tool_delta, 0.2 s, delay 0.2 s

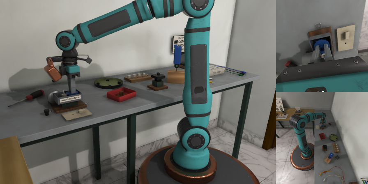R -295 356 993, 0 100 0, 56 0 -83, 16. Camera 435, 1 34 94, 100 -2 0

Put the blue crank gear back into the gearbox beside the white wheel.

R499500512500500500484
